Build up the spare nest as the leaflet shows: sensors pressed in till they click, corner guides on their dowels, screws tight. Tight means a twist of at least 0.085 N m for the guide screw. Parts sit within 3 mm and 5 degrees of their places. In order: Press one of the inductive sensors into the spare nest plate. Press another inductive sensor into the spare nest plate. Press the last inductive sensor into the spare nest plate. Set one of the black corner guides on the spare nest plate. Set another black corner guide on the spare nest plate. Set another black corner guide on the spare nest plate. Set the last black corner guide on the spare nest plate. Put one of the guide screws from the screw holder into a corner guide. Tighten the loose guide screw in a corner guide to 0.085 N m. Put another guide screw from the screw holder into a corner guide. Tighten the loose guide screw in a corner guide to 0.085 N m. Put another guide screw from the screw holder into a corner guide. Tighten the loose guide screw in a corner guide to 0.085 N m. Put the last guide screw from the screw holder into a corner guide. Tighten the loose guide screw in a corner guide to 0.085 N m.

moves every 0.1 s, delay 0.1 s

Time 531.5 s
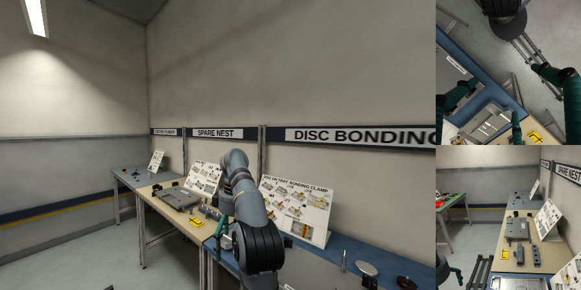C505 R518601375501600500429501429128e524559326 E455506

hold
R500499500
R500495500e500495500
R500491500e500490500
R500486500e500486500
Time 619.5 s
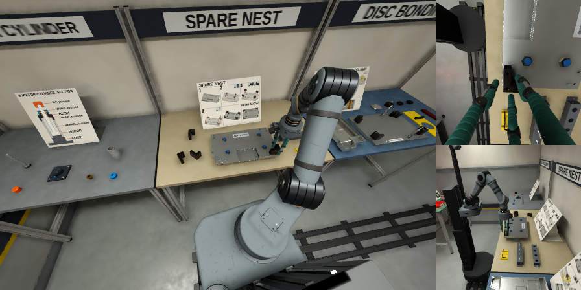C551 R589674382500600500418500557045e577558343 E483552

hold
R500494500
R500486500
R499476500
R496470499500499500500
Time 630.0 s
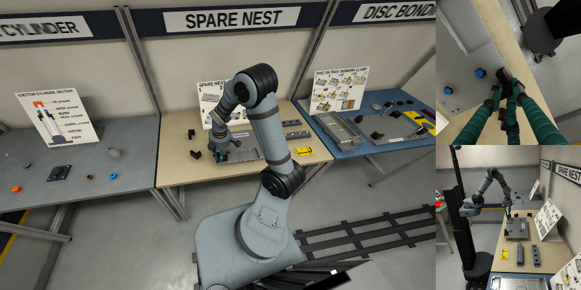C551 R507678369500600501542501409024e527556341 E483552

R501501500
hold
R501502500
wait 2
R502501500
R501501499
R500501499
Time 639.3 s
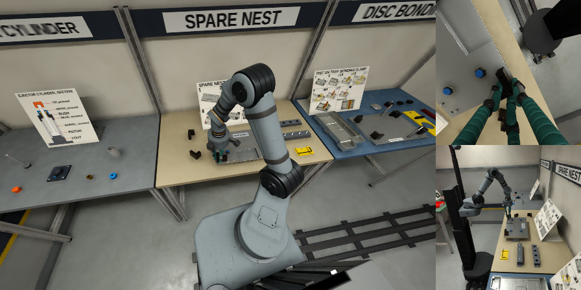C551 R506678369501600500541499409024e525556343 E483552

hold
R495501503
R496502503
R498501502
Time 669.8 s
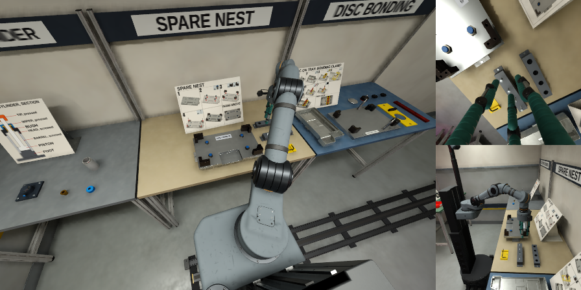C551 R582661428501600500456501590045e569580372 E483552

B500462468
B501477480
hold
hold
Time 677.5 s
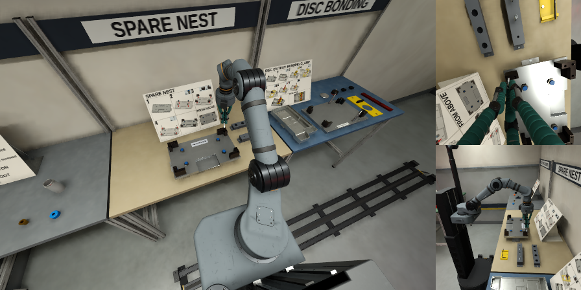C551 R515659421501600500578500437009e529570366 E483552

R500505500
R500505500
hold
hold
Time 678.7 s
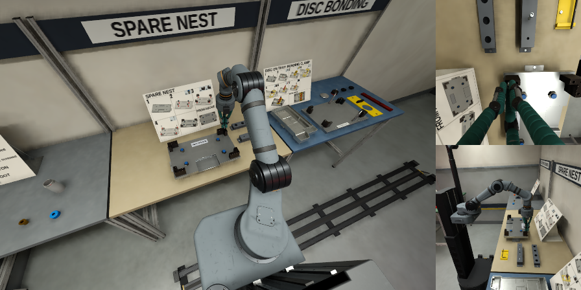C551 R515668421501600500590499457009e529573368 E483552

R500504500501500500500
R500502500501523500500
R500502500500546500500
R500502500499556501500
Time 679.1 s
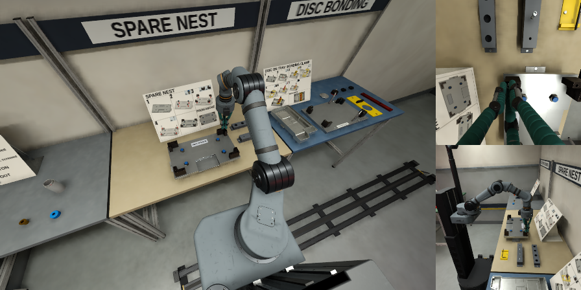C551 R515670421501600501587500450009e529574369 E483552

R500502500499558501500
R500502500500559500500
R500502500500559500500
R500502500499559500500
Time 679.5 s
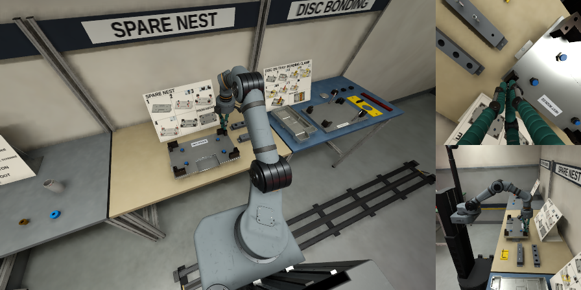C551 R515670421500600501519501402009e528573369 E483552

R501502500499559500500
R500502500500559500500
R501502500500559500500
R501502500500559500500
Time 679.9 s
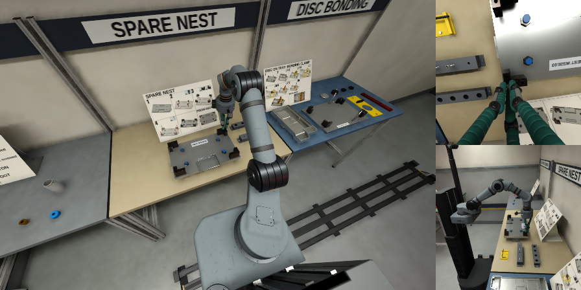C551 R515670421501600500445501417009e527572369 E483552

R501502500500559500500
R501502500500559500500
R501502500500559500500e500501501
R501502500500559500500
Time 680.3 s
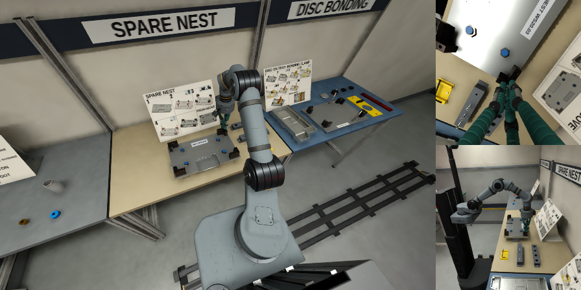C551 R515670421501600501400501501009e526571369 E483552

R501502500500559501500
R501502500500559500500
R501502500500559500500
R501502500500559500500
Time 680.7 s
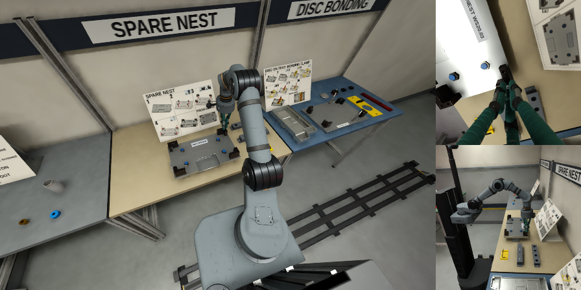C551 R515670421500600501437500578009e526571369 E483552

R501502500500559500500
R501502500499559500500
R501502500499559500500
R501502500500559500500
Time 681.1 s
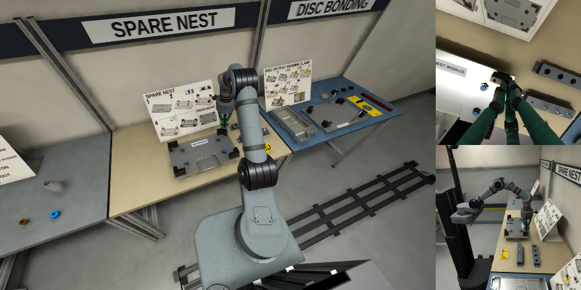C551 R515670421500600501520499598009e524570369 E483552

R500502500500559499500
R500502500499559499500
R500502501499555500500
R501502500500534500500
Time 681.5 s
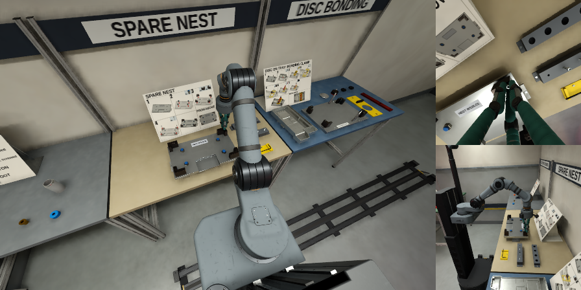C551 R515670421500600501583499556009e521570369 E483552

R501502500500512500500
hold
hold
R500500500500500500500
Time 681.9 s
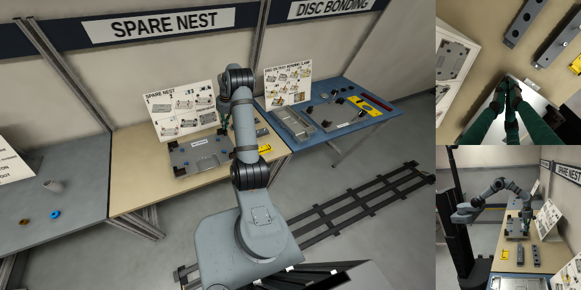C551 R515670421500600500598500518009e521570369 E483552

hold
hold
hold
R500501500500496500514
R500502500500489500510
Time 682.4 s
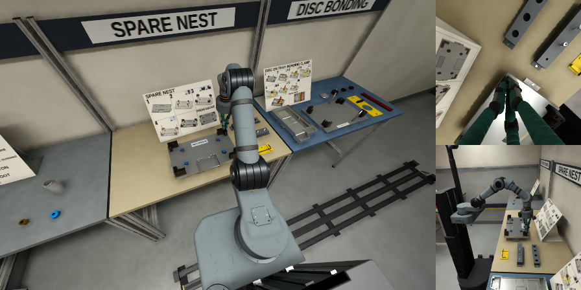C551 R515670421500600500598500518009e521570369 E483552

R500502500500471500500
R500500501500454500500
R501500500500447500500
R500500500500446500500
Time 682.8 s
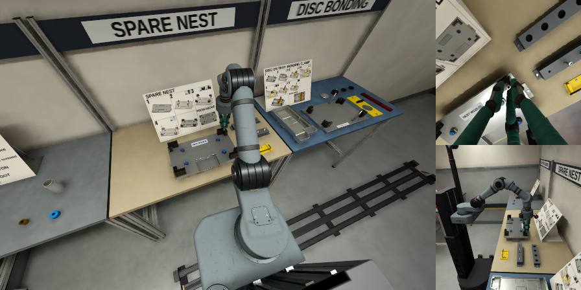C551 R515671421500600500583500556019e522570369 E483552

R500500500500446500500
R500500500500446500500
R500500500500446500500
R500499500500446500500
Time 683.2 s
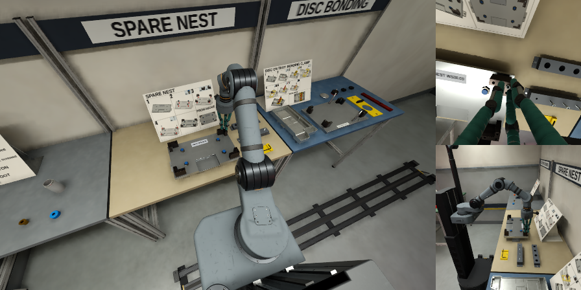C551 R515671421501600500515500599019e523571369 E483552

R500499500500446500500
R500500500500446500500
R499500500500446501500
R500500500500446501500
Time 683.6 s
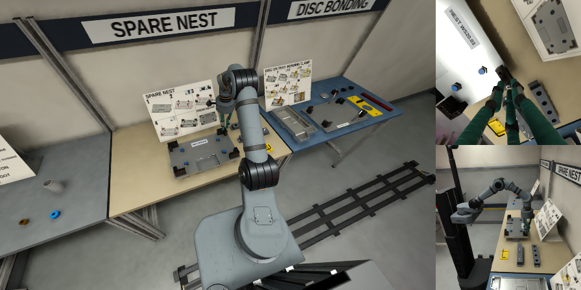C551 R515670421501600501437500578019e524571369 E483552

R500500500500446500500
R500500500500446500500
R500500499499446500500
R500500500500446500500
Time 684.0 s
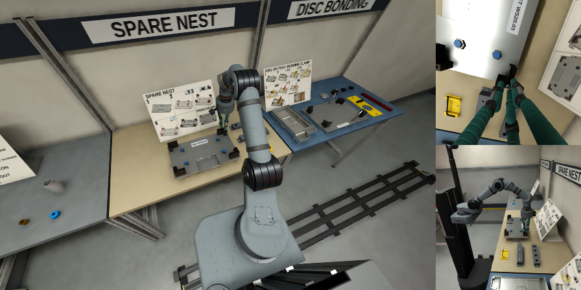C551 R515670421500600501400500507019e526571369 E483552

R500500500500446500500
R500500500500446500500
R500500500500446500500
R500500500500446500500
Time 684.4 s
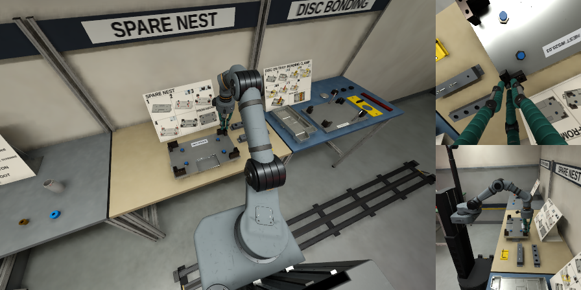C551 R515670421500600501420501439019e527572369 E483552

R500500500500445500500
R500500500500445500500
R500500500500446500500
R500500500500446500500
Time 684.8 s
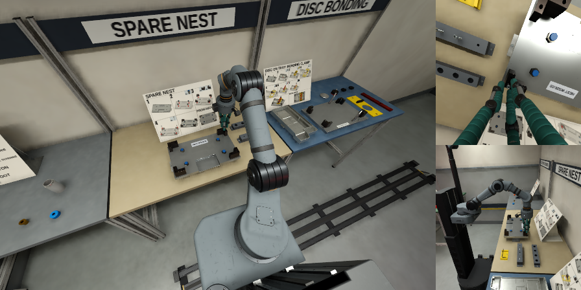C551 R515670421500600501501501400019e528572369 E483552

R500500500500446500500
R500500500500449500500
R500500500500469500500
R500500500500489500500
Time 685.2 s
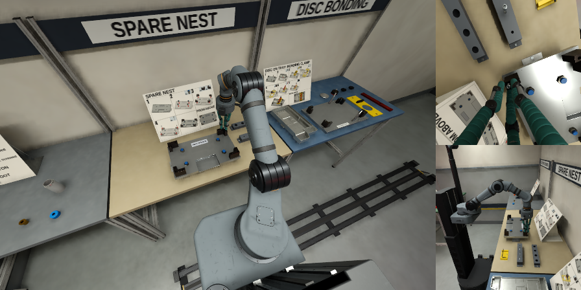C551 R515670421500600500573500431019e528573369 E483552

hold
hold
R500500500500505500481e502503500
R500500500500512500500
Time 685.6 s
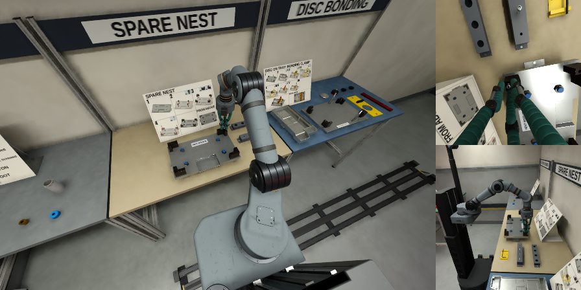C551 R515670421500600500579500439019e528573369 E483552

R501500500500529500500
R500500500500546500500
R500500500500554500500
R500500500500555500500
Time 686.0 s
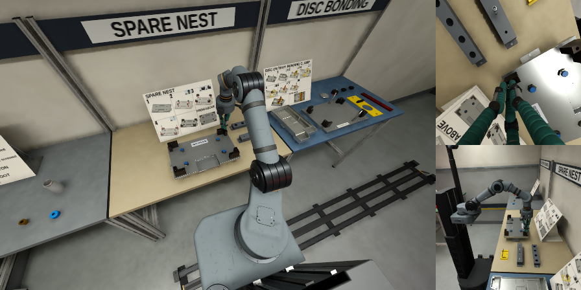C551 R515670421500600500547500412009e529573369 E483552

R500500500499556500500
R500500500499556500500
R500500500500555500500
R500500500500555500500
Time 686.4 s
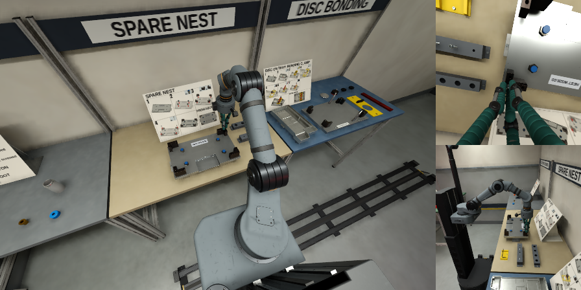C551 R515670421500600500475500403009e527573369 E483552

R500500500500555500500
R500500500500555500500
R500500500500555500500
R500500500500555500500
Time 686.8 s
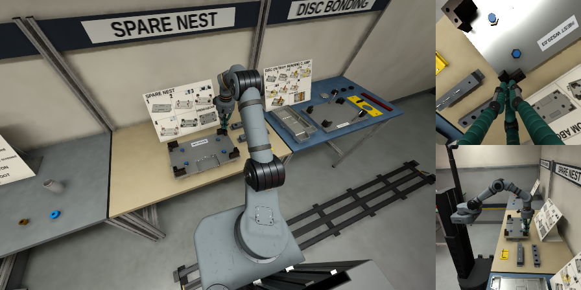C551 R515670421500600500412500453009e526572369 E483552

R500500500500555500500e500499500
R500500500500555500500
R500500500500555500500
R500500500500553500500
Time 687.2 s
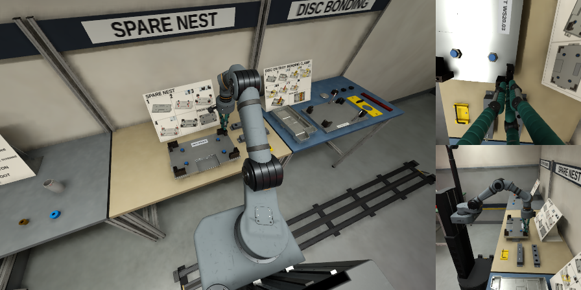C551 R515670421500600500406500535009e526571369 E483552

R500500500500540500500
R500500500500526500500
R500500500500519500500
R500500500500518500500
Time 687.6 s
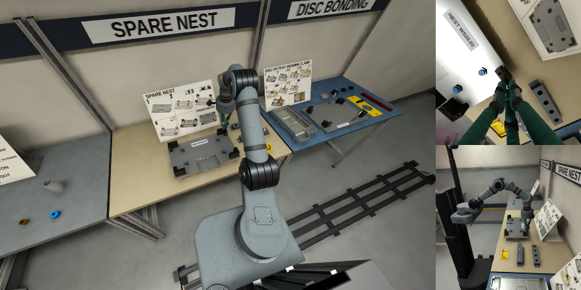C551 R515670421500600500452500588009e524571369 E483552

R500500500500518500500
R500500500500518500500
R500500500500518500500
R500500500500518500500
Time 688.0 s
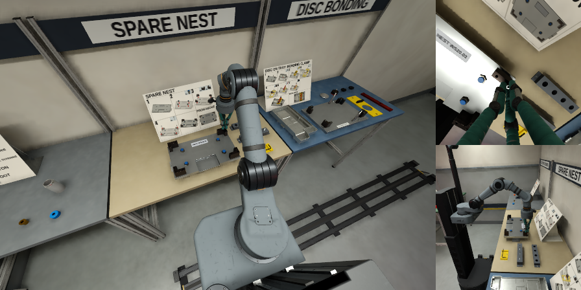C551 R515671421500600500478500598009e524570369 E483552

R500500500500518500500
R500500500500518500500
R500500500500518500500
R500500500500520500500
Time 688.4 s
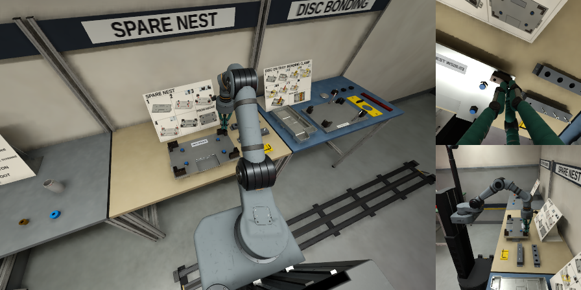C551 R515671421500600500506500600009e523570369 E483552

R500500500500533500500
R500500500500545500500
R500500500500538500500
R500500500500525500500
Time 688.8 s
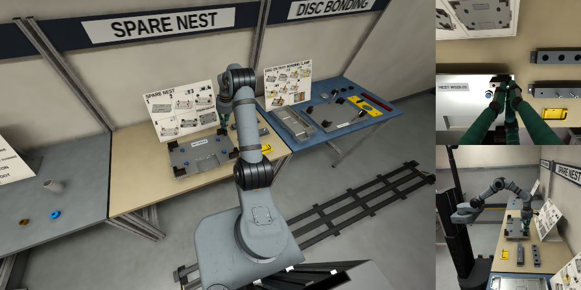C551 R515671421500600500552499585009e522570369 E483552

R500500500500519500500
R500500500500518500500
R500500500500518500500
R500500500500518500500
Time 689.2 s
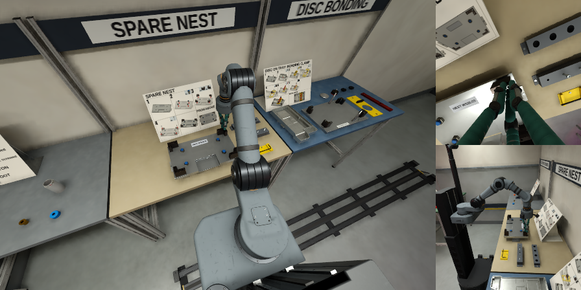C551 R515671421500600501578499563009e521570369 E483552

R500500500500518500500
R500500500500518500500
R500500500500518500500
R500500500500518500500e502501501
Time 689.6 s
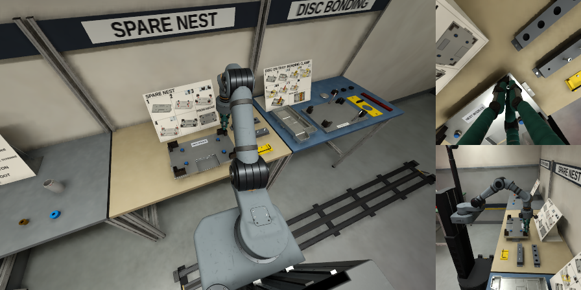C551 R515671421500600501592499539009e521570369 E483552

R500500500500518500500
R500500500500517500500
R500500500500511500500
hold
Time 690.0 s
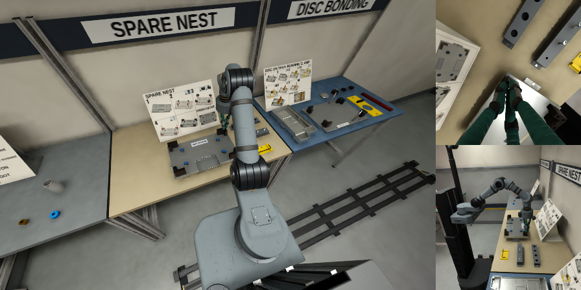C551 R515670421501600501599499513009e520570368 E483552

hold
R500500500500495500514
R500500500500488500510
R500500500500471500500
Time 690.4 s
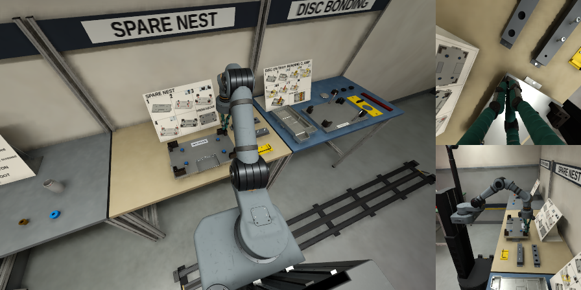C551 R515670421501600501599499512010e521570369 E483552

R500500500500454500500
R500500500500447500500
R500500500500446500500
R500500500500446500500
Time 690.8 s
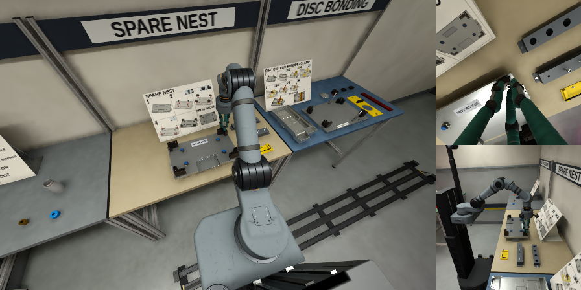C551 R515670421501600500581499558019e522570369 E483552

R500500500500446500500
R500500500500446500500
R500500500500446500500
R500500500500446500500
